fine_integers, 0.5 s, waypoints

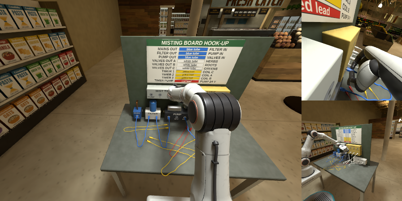R 731 -141 1007, 38 -17 -91, -3 -98 18, 0, tips 22 51 154, 26 79 157, 9 64 89, -14 61 80, -31 60 72. Base. Camera 28 160 1584, 81 3 -59, 4 -100 0
73116,-14114,100735,29056,60,5750,0,2222,5129,15391,2596,7861,15670,915,6360,8908,-1413,6092,7962,-3125,5956,7191,0,0,0

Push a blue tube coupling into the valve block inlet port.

74546,-14079,100767,28958,-822,5654,9,2760,7349,14236,3094,5719,14308,911,6365,8904,-1439,6102,7993,-3071,5956,7183,-4,21,1
